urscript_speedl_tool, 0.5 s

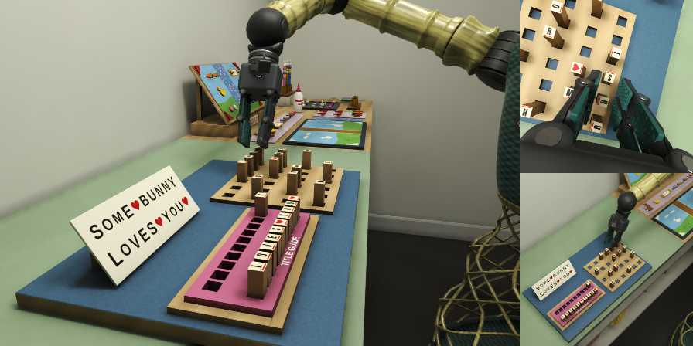R -11 169 788, -12 91 -41, -96 0 27, 26. Camera 1036, 0 30 95, 100 -1 0

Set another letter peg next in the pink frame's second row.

speedl(in_tool([-0.013, 0.002, 0.036, 0.00, 0.00, 0.00]), a=5)
rq_move(195)
